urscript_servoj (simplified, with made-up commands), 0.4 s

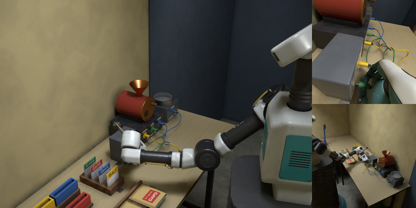R joints 42 -9 50 -47 -90 133, 607 -270 859, 44 -13 -89, -46 -88 -10, 2, tips 17 34 107, 19 57 107, 7 45 63, -10 42 56, -22 42 51. Torso joints 364. Base. Camera 224 895 1782, 19 -86 -47, -98 -22 0
servoj([0.7292, -0.1554, 0.8725, -0.8128, -1.5695, 2.3241])
rq_move(249)
set_thumb([0.017, 0.034, 0.107])
set_index([0.019, 0.057, 0.107])
set_middle([0.007, 0.045, 0.063])
set_ring([-0.010, 0.042, 0.056])
set_little([-0.022, 0.042, 0.051])
set_torso([0.364])
set_base([0.000, 0.000, 0.0000])

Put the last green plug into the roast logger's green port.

servoj([0.7600, -0.1471, 0.8228, -0.8010, -1.5513, 2.3279])
rq_move(255)
set_thumb([0.021, 0.062, 0.086])
set_index([0.025, 0.032, 0.088])
set_ring([-0.010, 0.042, 0.057])
set_little([-0.021, 0.041, 0.052])
set_base([0.000, 0.000, 0.0001])
